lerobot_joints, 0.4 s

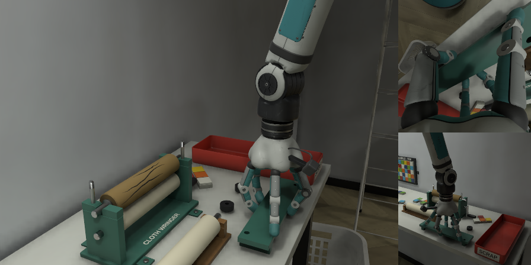R joints 19 48 113 1 19 -19, 491 -146 28, 0 1 -100, 100 -3 0, 56, tips 0 -38 147, 102 -34 139, 20 29 146, -18 30 146, -101 -35 138. Torso joints 794. Camera 327 531 409, 41 -85 -32, -90 -44 0
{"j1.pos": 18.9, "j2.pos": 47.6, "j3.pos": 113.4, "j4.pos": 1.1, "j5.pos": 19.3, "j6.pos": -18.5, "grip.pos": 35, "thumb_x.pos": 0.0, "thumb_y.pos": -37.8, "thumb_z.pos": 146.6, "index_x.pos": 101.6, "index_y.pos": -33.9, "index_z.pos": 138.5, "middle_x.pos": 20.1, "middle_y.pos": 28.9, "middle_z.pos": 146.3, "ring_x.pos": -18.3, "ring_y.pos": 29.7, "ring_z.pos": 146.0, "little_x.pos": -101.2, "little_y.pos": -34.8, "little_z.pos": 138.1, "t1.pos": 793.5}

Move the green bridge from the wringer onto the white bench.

{"j1.pos": 18.7, "j2.pos": 47.6, "j3.pos": 113.7, "j4.pos": 0.0, "j5.pos": 18.7, "j6.pos": -17.3, "grip.pos": 38, "thumb_x.pos": 0.0, "thumb_y.pos": -39.5, "thumb_z.pos": 146.8, "index_x.pos": 101.8, "index_y.pos": -34.2, "index_z.pos": 139.4, "middle_x.pos": 21.4, "middle_y.pos": 29.7, "middle_z.pos": 146.5, "ring_x.pos": -19.7, "ring_y.pos": 30.4, "ring_z.pos": 146.1, "little_x.pos": -103.0, "little_y.pos": -35.4, "little_z.pos": 136.9, "t1.pos": 793.3}
